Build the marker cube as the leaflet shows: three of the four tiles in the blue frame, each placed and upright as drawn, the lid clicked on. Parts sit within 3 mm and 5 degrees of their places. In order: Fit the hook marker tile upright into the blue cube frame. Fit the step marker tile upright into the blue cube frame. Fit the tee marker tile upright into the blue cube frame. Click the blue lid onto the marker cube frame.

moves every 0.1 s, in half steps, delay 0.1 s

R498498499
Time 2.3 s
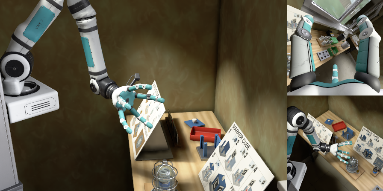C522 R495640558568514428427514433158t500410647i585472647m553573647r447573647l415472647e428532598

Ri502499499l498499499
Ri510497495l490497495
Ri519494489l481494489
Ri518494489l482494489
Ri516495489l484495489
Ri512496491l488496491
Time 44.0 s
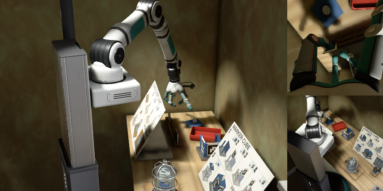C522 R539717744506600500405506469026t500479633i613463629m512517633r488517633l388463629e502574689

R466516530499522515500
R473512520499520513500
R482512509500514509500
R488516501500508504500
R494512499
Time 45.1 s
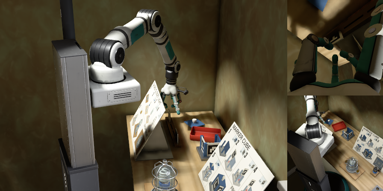C522 R530724752492600499401492491026t500479633i613463629m512517633r488517633l388463629e502585693

R498526499502500501500t500502500m499498500r501499500
R496536498t500502499i499501501m499498499r501498499
R498536499t500505497i497501503m497496497r503496497l504501503
R499534497t500502500i500501500m498498500r502498500l499500500
R499526497t500503498i499500500m498497498r502497498l500500501
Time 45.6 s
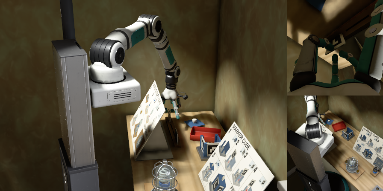C522 R530731752491600499401491491021t500481631i612464630m511515632r489515632l388464630e502591694

R499514497t500508495i498501502m495494495r505494495l504501503
Rt500499501i502499498m500500501r500500501l499500499
Rt500502499i502499498m498498499r502498499l501500501
Rt500497504i504499496m502503503r498502503l495499495
Rt500502502i503499497m499499502r501499502
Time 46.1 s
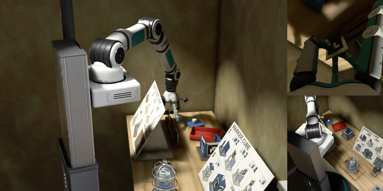C522 R530735752491600499401491491012t500486630i610464632m508511630r492511630l391464633e502595694

Rm499498502r501498502
Rt500504501r502497501
Rt500504500m497496500r503496500
Rt500504500m497496500r503496500
Rt500505500m497496500r503496500
Rt500499500m496496500r501499499
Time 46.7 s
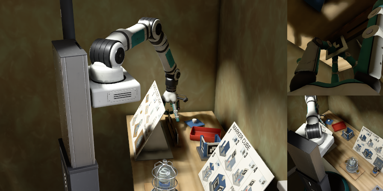C522 R530735752491600499401491491005t500490632i610464632m507509633r493508633l391465633e502595694

Rt500504497i502499498m497497496r504497496l497499497
Rt500510491i499500501m493492491r507492491l499499499
Rt500516485i496501503m490488485r511488486l502500502
Rt500516485i494502505r511487486l504501503
Ri493502505m490487486l505502504
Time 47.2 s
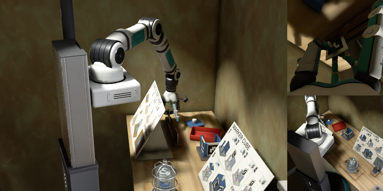C522 R530735752491600499401491491002t500491632i608465634m506507633r494507633l393465634e502595694

R499488497t500516486i494502505l505502504
R499476497i494502504r510486486l506502504
R498466499i494502504
R499462497
R499462497i495502503m490486485l504501502
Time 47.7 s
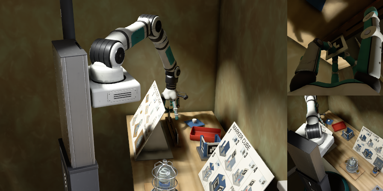C522 R530730752491600500401491491002t500491632i598468641m506507633r494507633l401468640e502591694

R499468497l505501503
R499480497
Ri497501502l504502502
hold
hold
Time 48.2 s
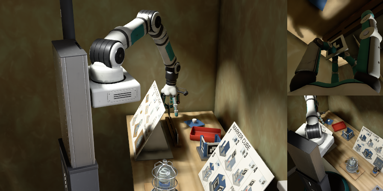C522 R530725752491600500401491491002t500491632i594470643m506507633r494507633l407470644e502586693

R505490498501504498500r510486485l503501501
R513482495504508497500i500500499
R527476490507516494500
R537474487508522493500
R548472483509528491500i497501501
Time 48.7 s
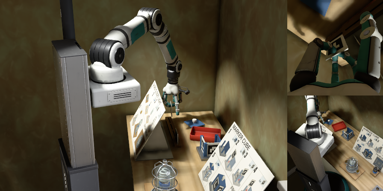C522 R535721751494600503400494500002t500491632i592470644m506507633r494507633l411471645e503583692

R555472477511532490500
R557472474513534491500
R556474469512536493500
R555474464511536494500
R554474459511536496500
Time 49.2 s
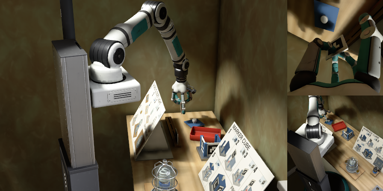C522 R550715745505599514405500530002t500491632i589471645m506507633r494507633l411471645e508574685

R553476452510536498500
R551478447512536499500
R550478442511536501500
R548480436508536502500
R545480428507536503500
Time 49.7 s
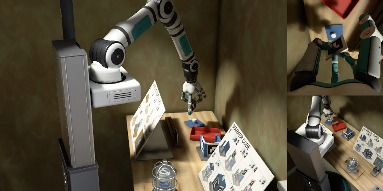C522 R564709732511597521420496560002t500491632i589471645m506507633r494507633l411471645e514567676

R539484421506536507500
R535484415503536508500
R532488409502536510500
R525490404501536512500m491486486
R519494398498536514500
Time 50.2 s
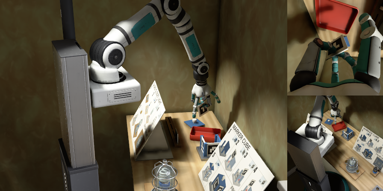C522 R574706710511597521445489583002t500491632i589471645m506507633r494507633l411471645e520560665

R514496396495536515500
R508500393493536514500
R504502392493534514500
R500506396493532514500
R498512411492528512500
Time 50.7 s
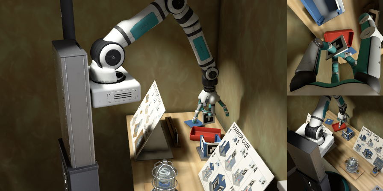C522 R577706682504599514477487596002t500491632i589471645m506507633r494507633l411471645e526557651

R495516431493522510500
R496520461495512506500
R499522484
R497514496500502500500
hold
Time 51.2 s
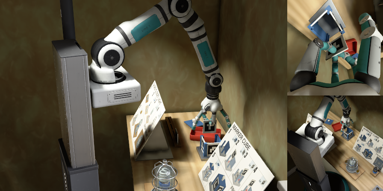C522 R577711670499600510491490599002t500491632i589471645m506507633r494507633l411471645e530559646

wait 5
Rr510485484
R499498497
hold
R501500498
R501504498
R501504498
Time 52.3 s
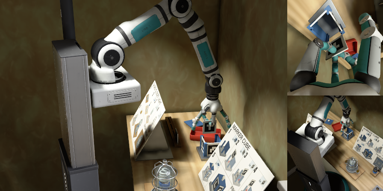C522 R577711670499599510491490599002t500491632i589471645m506507633r494507633l411471645e531560646

R500504496
R500504496498500499500
R499504497
R498504499
R498506499
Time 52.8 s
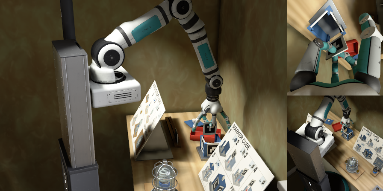C522 R577713670499600509491491599002t500491632i589471645m506507633r494507633l411471645e531561646

R499506497
R499506497
R499506497
R498508499
R498510499
